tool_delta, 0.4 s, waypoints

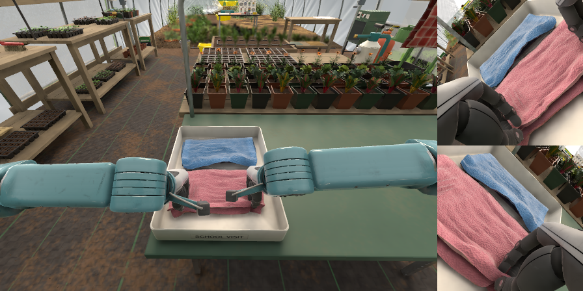R 91 420 279, 1 100 -9, -1 9 100, 6, tips 15 36 124, 21 56 125, 4 58 125. L -91 405 256, 0 100 -4, -1 -4 -100, 2, tips 15 -41 123, 22 -58 125, 4 -58 124. Base. Head 0 40. Camera 451, 0 64 77, 100 0 0

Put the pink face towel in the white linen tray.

R500500501500500500499t499501500i500499500m500501500 L506491489486501512523t500514501i499491501m500491501 B500500500
